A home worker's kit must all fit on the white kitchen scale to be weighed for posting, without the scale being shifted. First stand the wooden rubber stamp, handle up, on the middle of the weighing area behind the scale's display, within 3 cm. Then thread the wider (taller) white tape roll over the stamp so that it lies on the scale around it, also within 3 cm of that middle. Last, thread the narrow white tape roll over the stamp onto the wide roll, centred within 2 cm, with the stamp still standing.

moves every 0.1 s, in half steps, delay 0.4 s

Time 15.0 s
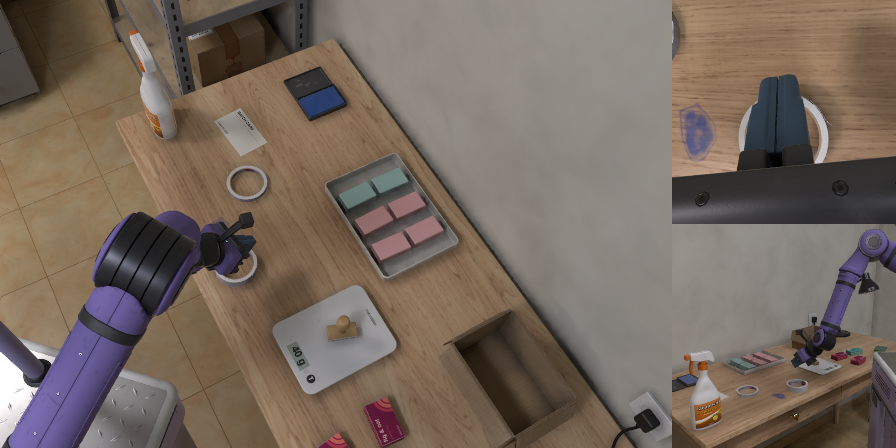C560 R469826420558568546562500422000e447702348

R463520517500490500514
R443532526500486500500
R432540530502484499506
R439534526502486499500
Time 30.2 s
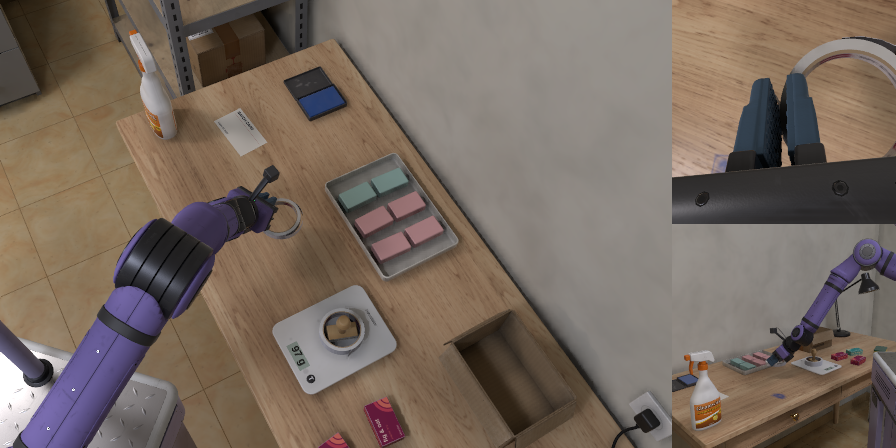C560 R478825444540568561583501444009e451710351

R560482412500526500500e514468464
R559484415500524500500e511472468
R557488416500522500500
R558498413500522500500
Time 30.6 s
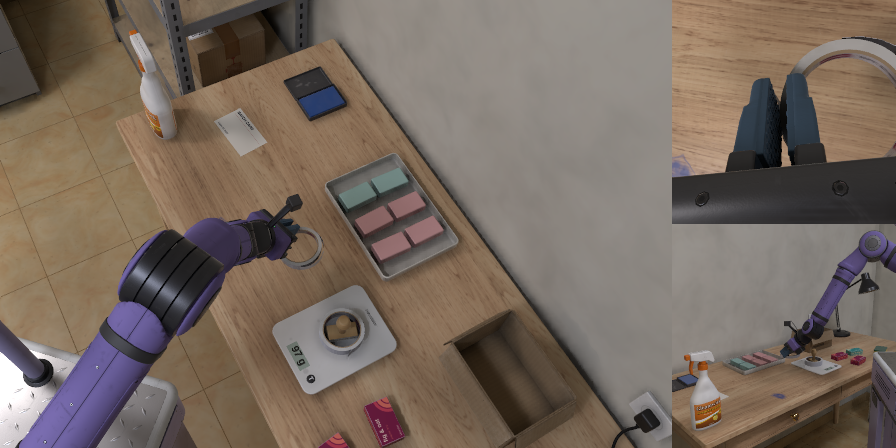C560 R491821425551569552571500429009e456702342

R556506417499520498500
R546510429499516498500
R535508445500512500500
R523504464500508500500
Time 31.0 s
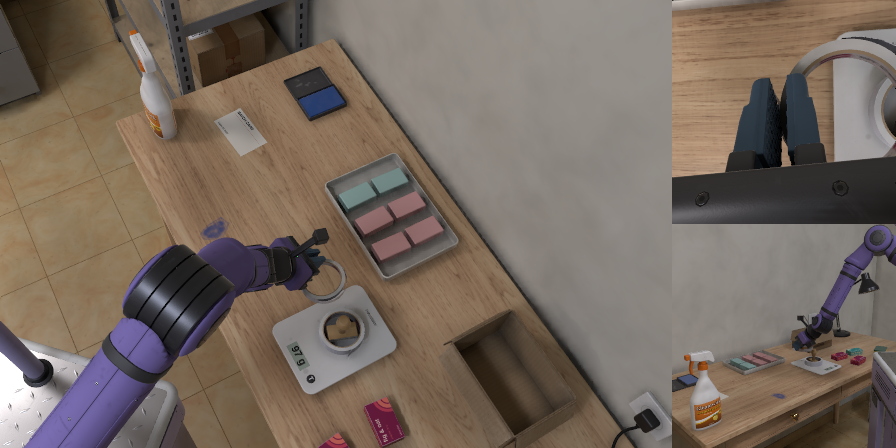C560 R503819409558569543559501419009e460696334

R509500483
hold
hold
R497498499
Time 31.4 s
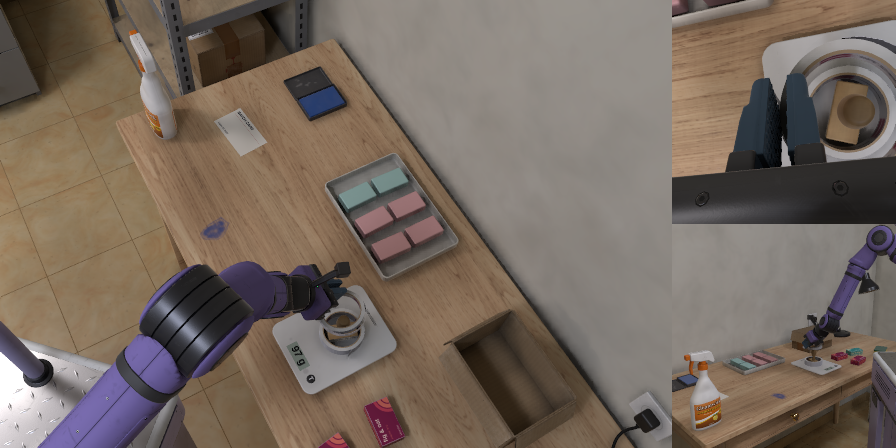C560 R513821393564568536549500413009e465696328

R497502499
R497518499
R499538498
R499558498
R498564501
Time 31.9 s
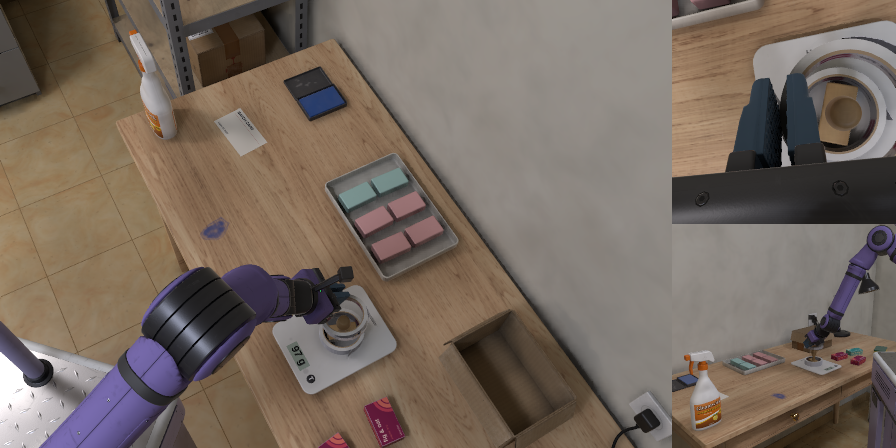C560 R515821391564569535547500412009e466696327

R497552499
R497530499
R497514499
hold
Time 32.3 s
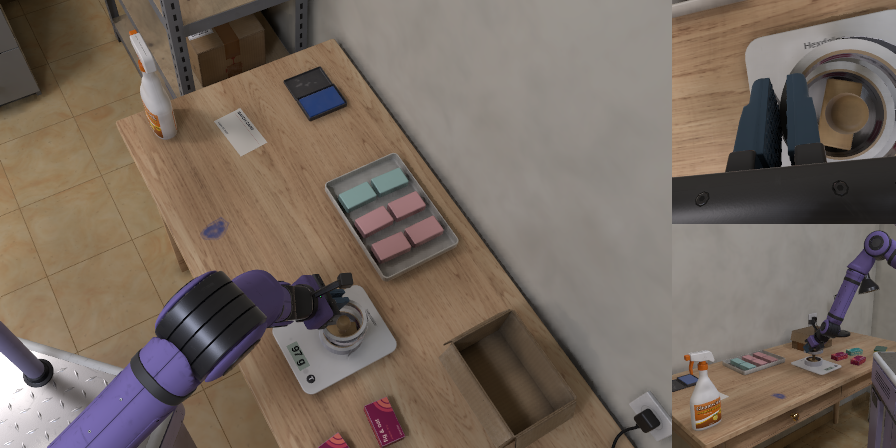C560 R515829391564569535547500412009e470703328

hold
R499498498500500500510
hold
hold
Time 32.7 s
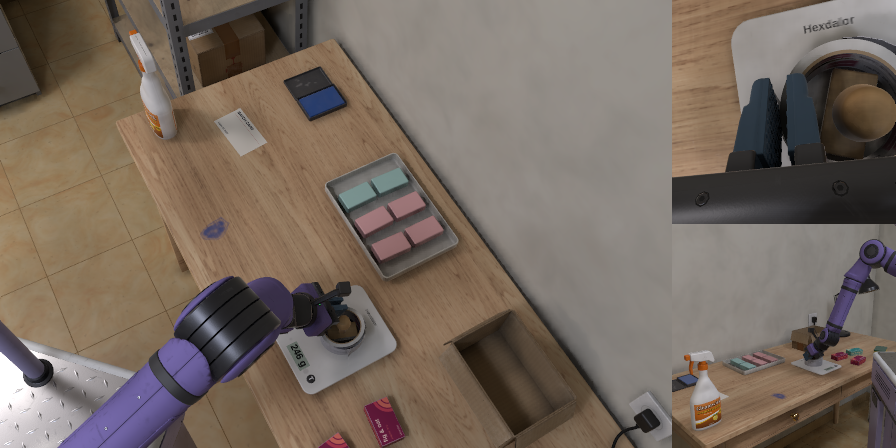C560 R515838391564569535547500412009e473710330

R497498499
R497488499
R497468499
R491444501
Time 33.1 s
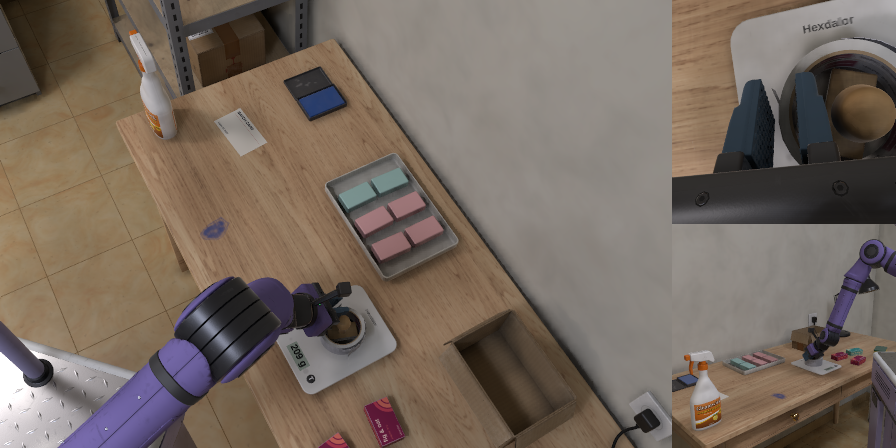C560 R515838391564569535547500412019e473710330

R484422500
R470410492500500500517
R456408480
R446418471500500500524
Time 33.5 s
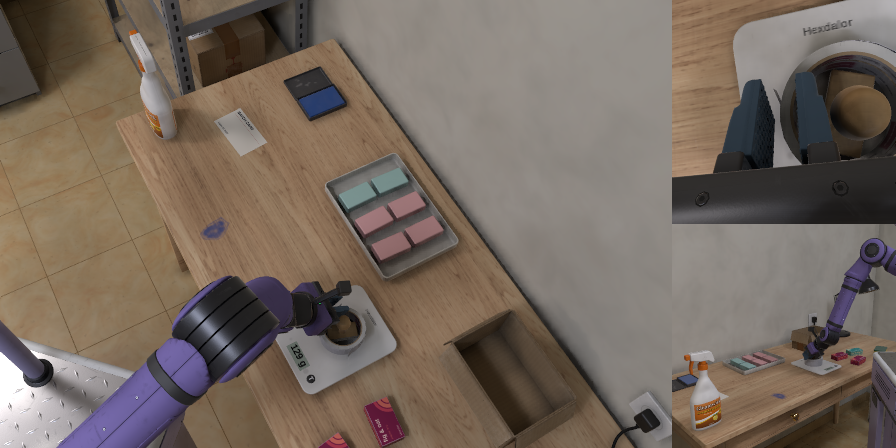C560 R515835391564569535547500412019e472707330

R446430467e448428475
R452442470500500500507e453440479
R465458479e467460482
R479476487e482478489
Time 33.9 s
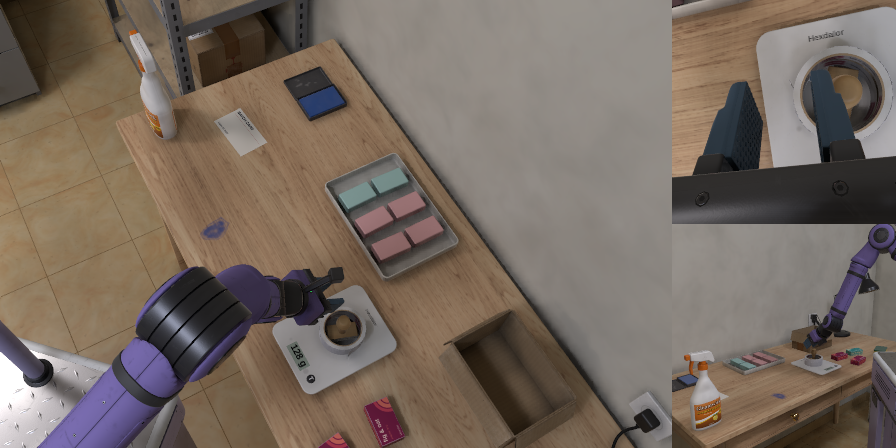C560 R509817389564569535547501412036e464692325

Re493492495
hold
hold
hold
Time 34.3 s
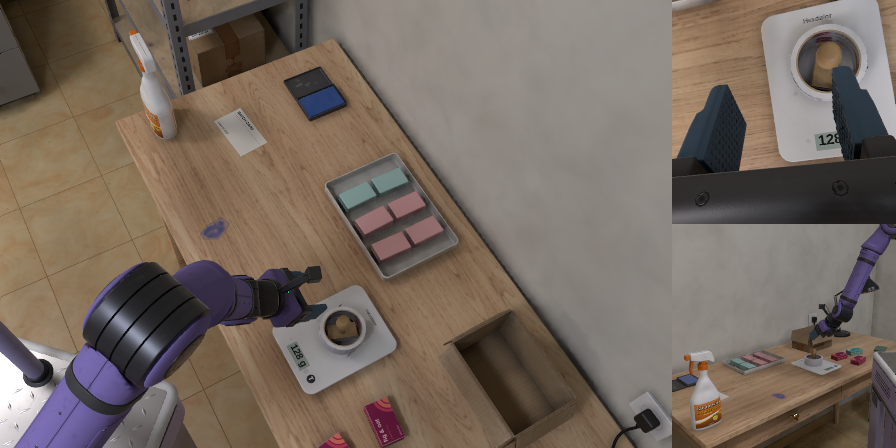C560 R500806383564568535547501412060e454679320

hold
R496498500
hold
hold
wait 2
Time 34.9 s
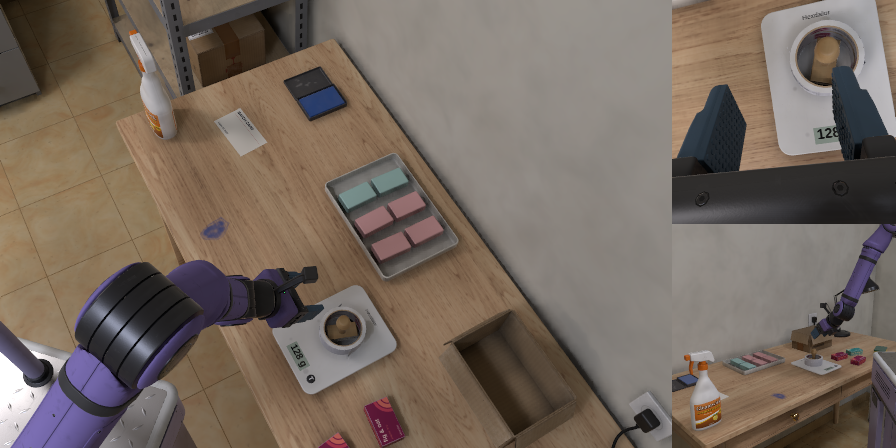C560 R499804382564569535547501412060e453678319

hold
hold
hold
hold
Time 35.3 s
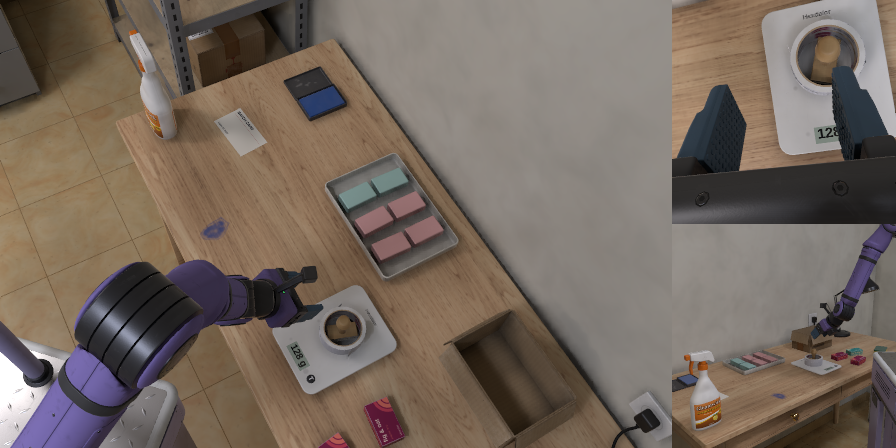C560 R498804382564569535547501412060e453678319

hold
hold
hold
hold
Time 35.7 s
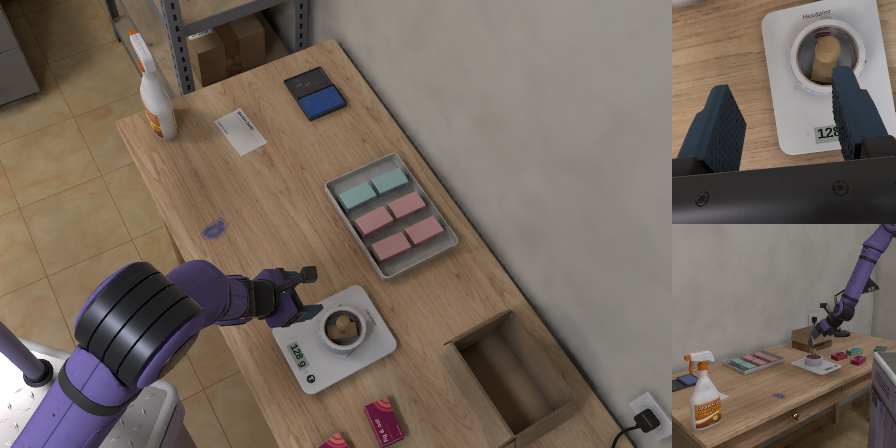C560 R498804382564569535547501412060e453678319

done
